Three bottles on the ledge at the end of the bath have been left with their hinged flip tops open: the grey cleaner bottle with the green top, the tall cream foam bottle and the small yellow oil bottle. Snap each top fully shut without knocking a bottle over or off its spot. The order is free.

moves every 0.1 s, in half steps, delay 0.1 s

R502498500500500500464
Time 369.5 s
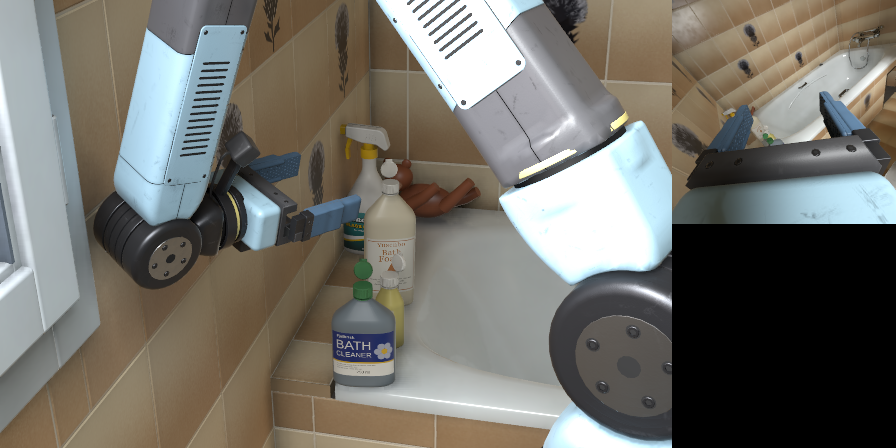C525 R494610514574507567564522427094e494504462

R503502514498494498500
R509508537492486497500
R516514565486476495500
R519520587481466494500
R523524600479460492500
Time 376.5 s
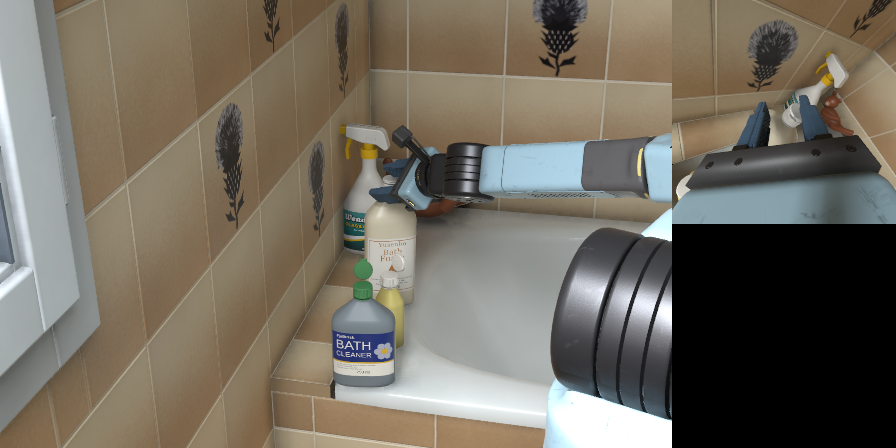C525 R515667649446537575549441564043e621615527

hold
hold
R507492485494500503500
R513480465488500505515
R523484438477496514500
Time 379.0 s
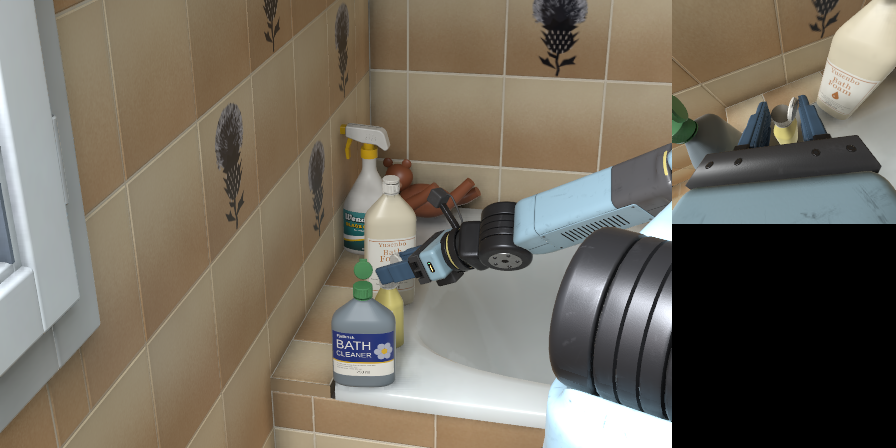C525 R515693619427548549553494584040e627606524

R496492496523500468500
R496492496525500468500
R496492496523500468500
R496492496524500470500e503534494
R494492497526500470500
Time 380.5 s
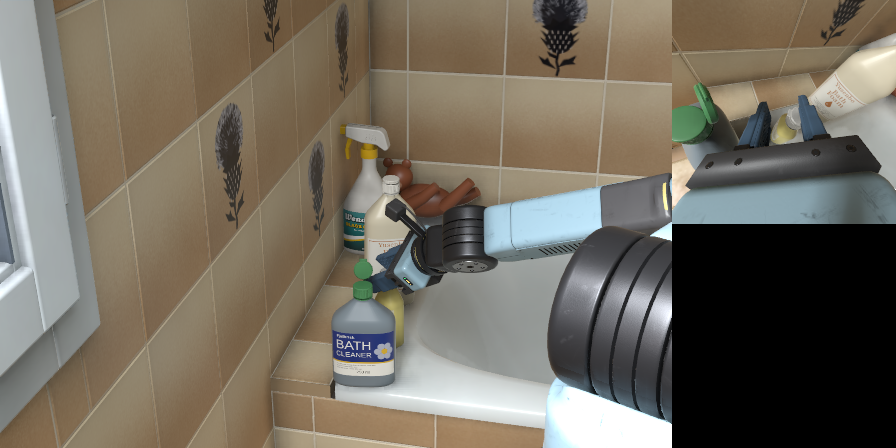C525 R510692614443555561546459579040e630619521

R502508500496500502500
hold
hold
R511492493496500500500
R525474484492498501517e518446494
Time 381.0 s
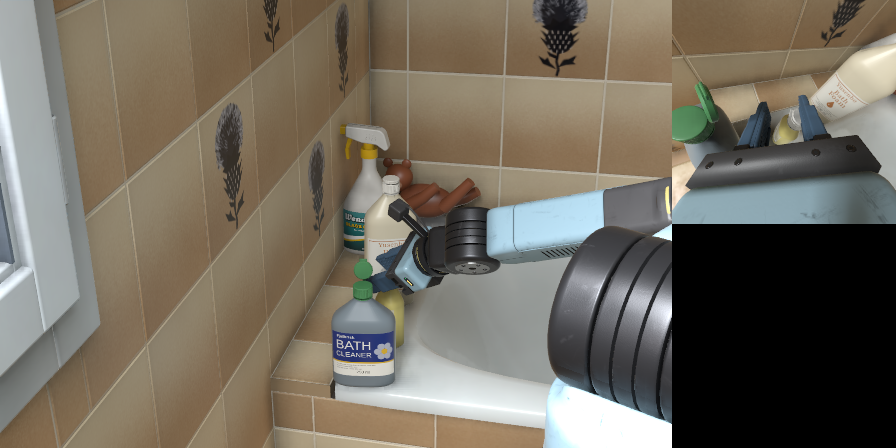C525 R510692613442554561547461579040e631620520

R536452471488492501500e522394496
R539442459484488501500
R538444453480486504500
R532452451480486504500
R524456450480486504500
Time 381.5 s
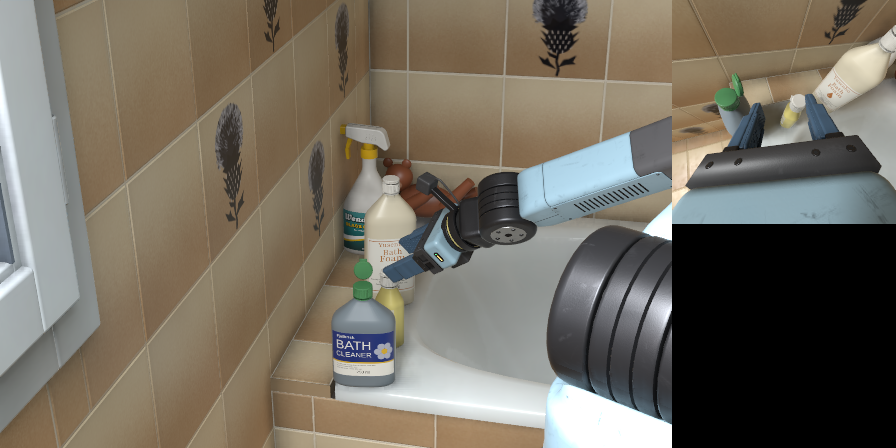C525 R519680604436559549540472587058e634593519

R509454439476484502500
R490454433474482502500e400336506
R462468451478484504500e395388515
R443490473482486504500e398438529
R441500491486490501500e414470529
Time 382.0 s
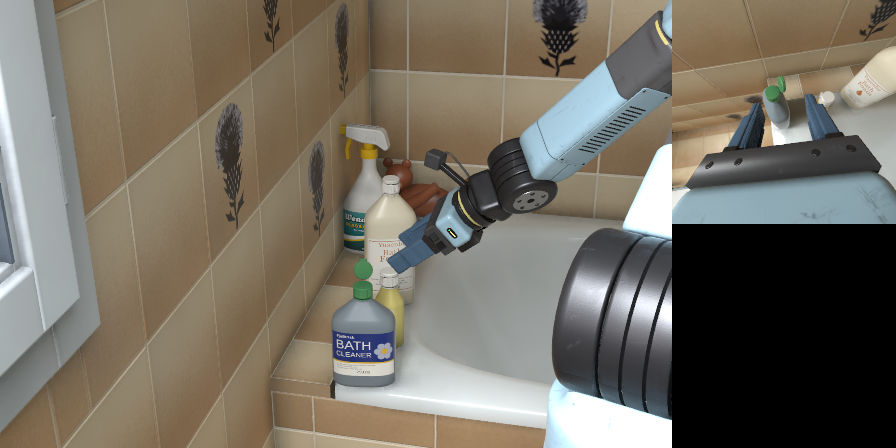C525 R517671590429564528529491595058e616554520

R460502499490494501500
R478502502496496500500
hold
hold
hold
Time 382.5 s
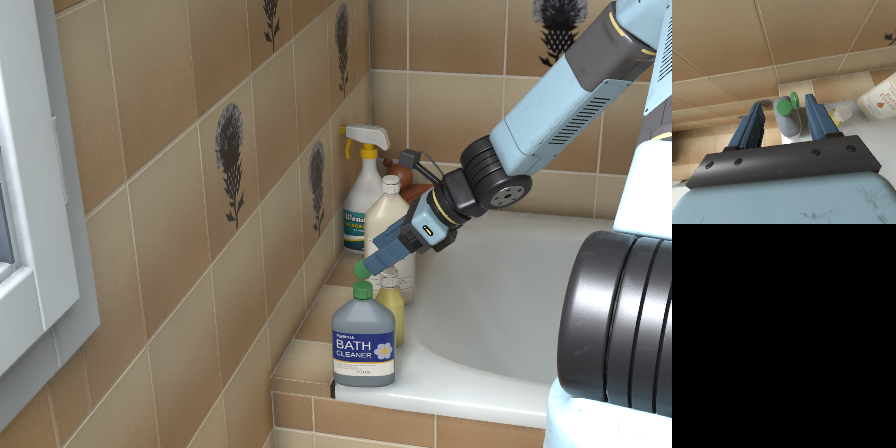C525 R509672590427565521524497597058e603550524

hold
hold
R500496500
hold
hold
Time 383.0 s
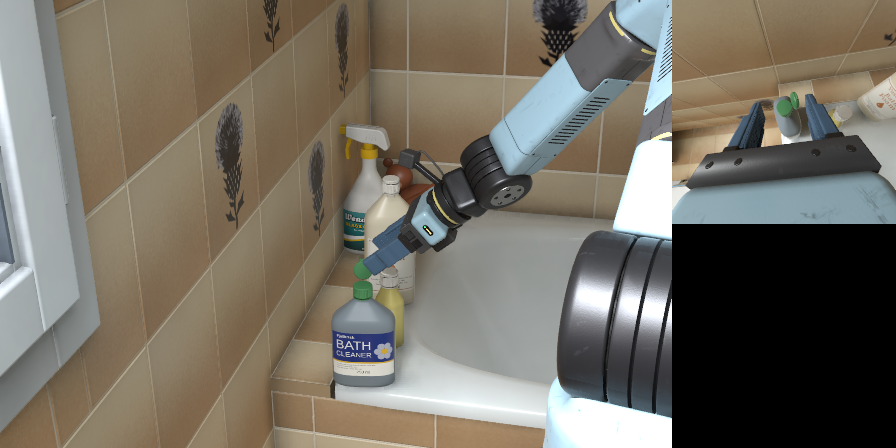C525 R509672590427565521524496597058e603550524

R500500500
R490516503
R478534506
R474542506
R476538506500500500481
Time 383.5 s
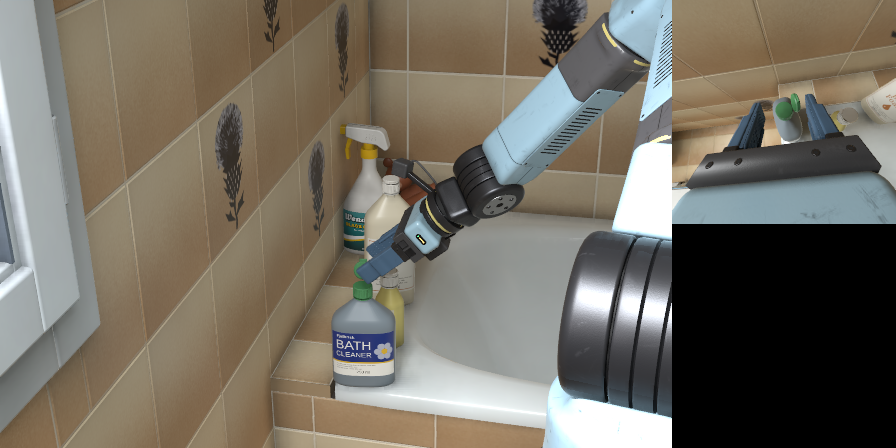C525 R506677590427566521524496597058e602554526

R482530506
R486520503504500500500
R494506499516500499500
R497498494530500497500
R501492494538500497500
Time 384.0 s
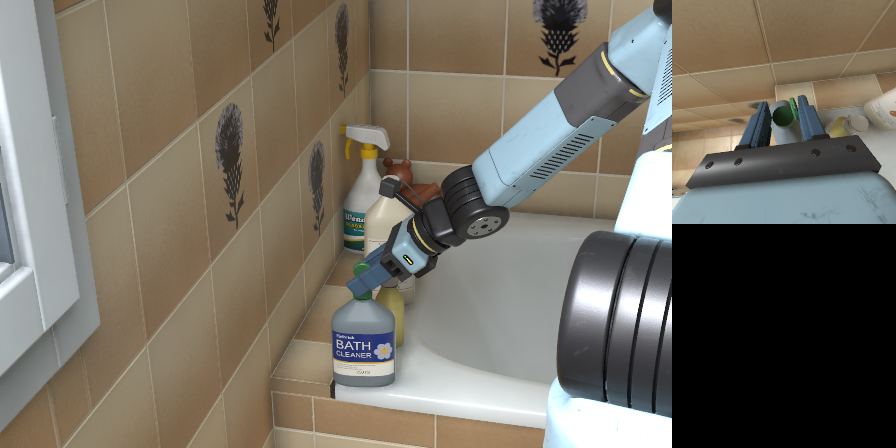C525 R502683591428564525524489596039e605565529

R499488494540500499500
R500486496542500498500
R502488496542502498500
R501488494542502498500
R499490494538500499500
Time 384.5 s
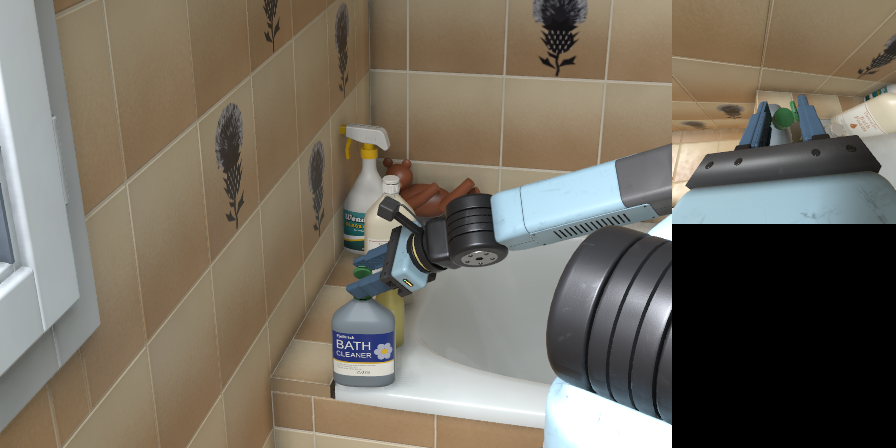C525 R502681590430553547523454586039e635604519

R498488498524500500500
R494490499
R497498490
R496506480500500500500
R498510478
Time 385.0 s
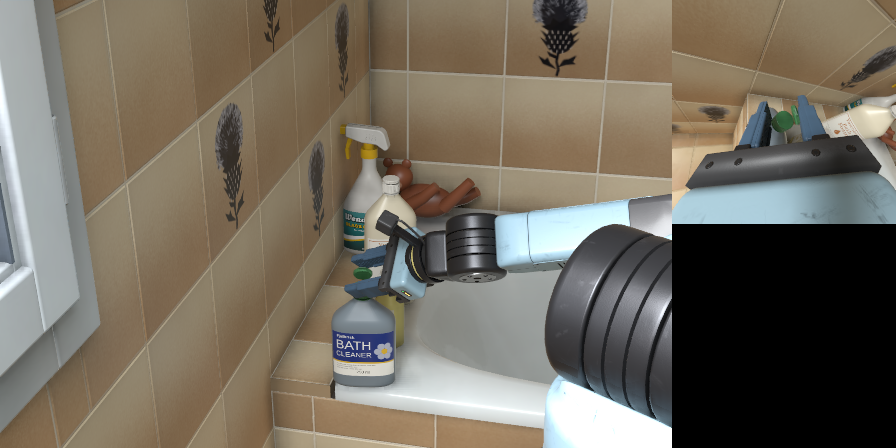C525 R502680588430546555523442578039e640622512

R498512482
R499516490
R499516494
R500510498
hold
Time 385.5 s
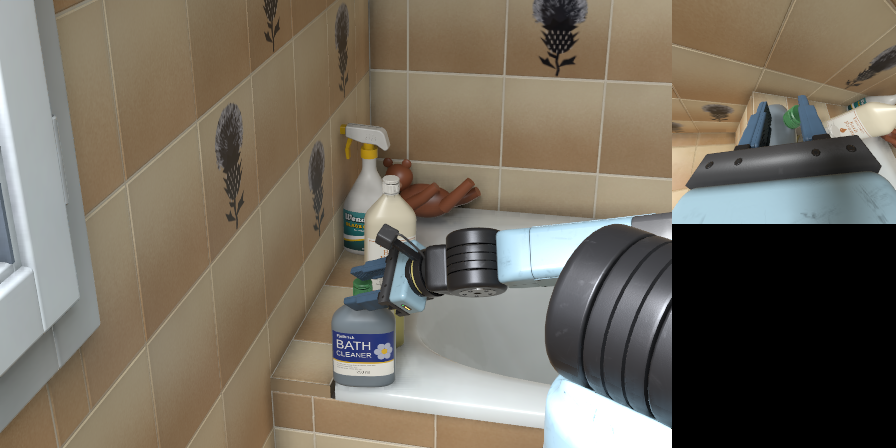C525 R501683585430545555523441578040e641627510

hold
R504488496494502501500
R507468491492506503540
R515450485485514507540
R520444476477522512540
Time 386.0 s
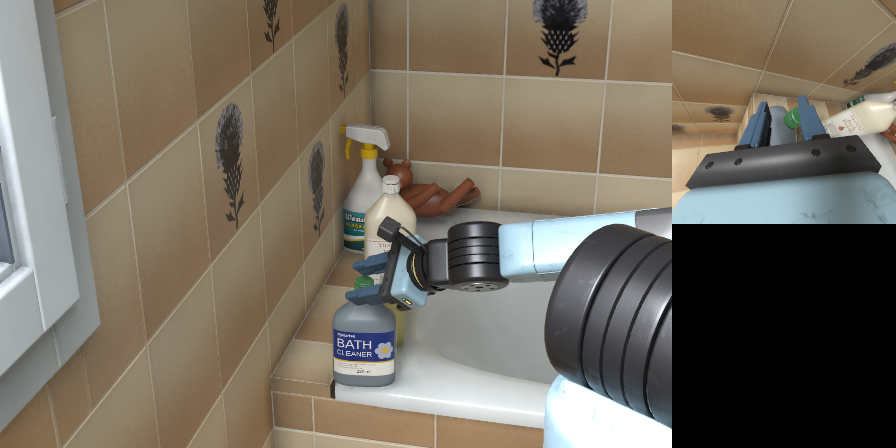C525 R502679583431546556527444579044e642626510

R525446468475526516540
R527452466475528516537e529520465
R529460465475526514500e525522468
R527464468479522514500
R524470472485516511500
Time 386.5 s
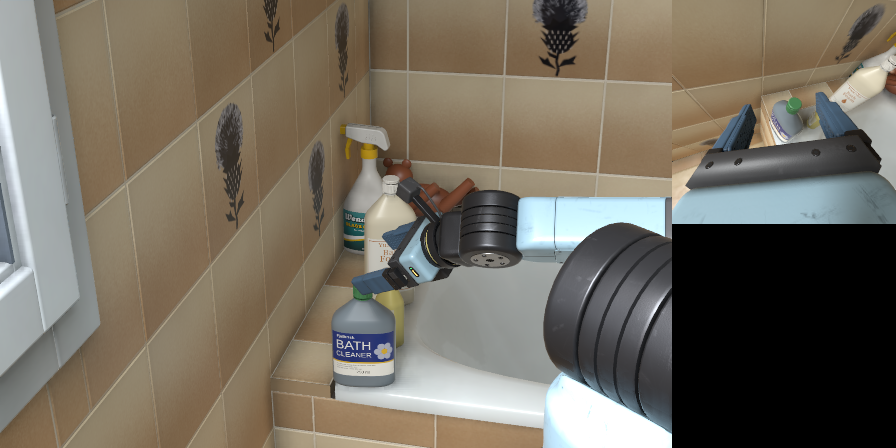C525 R509667575438550560551468580089e649626503

R518476478489512507500
R509486487
R504494496
hold
hold
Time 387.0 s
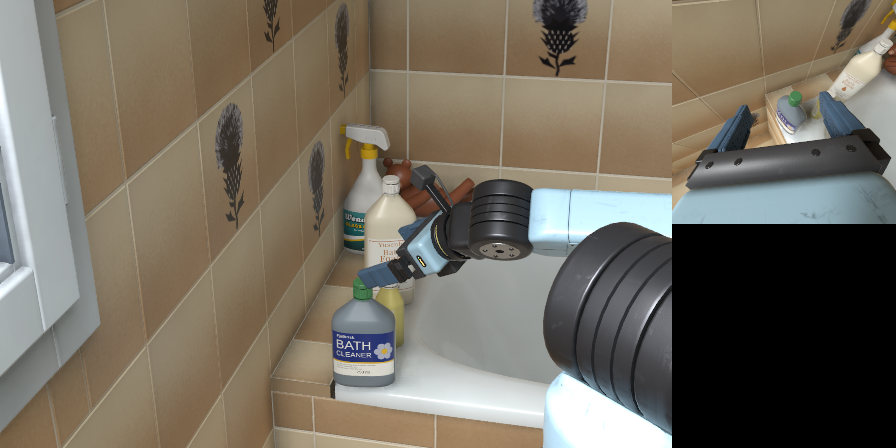C525 R512663571440551561558476577094e652627499

hold
hold
hold
hold
hold
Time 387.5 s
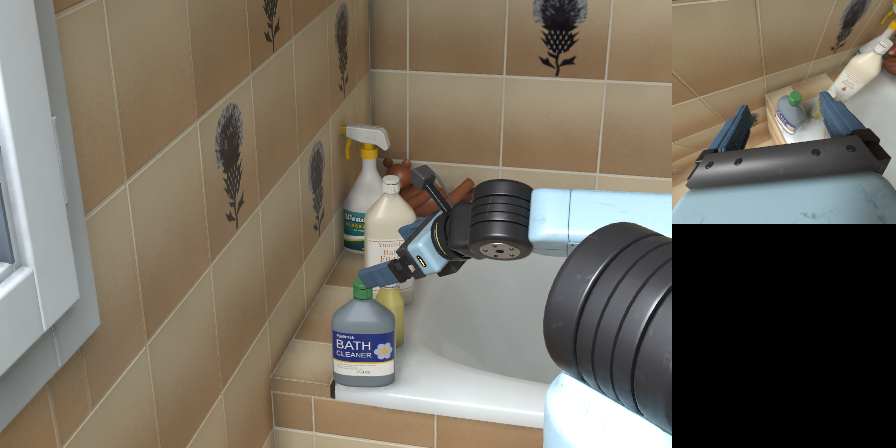C525 R512663571440551561558475577094e652627499

hold
hold
hold
hold
hold
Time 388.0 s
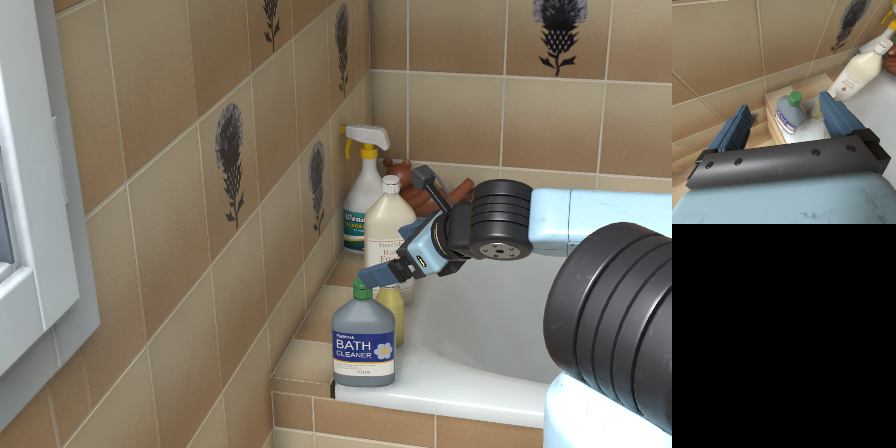C525 R512663571440551561558475577094e652627499

done
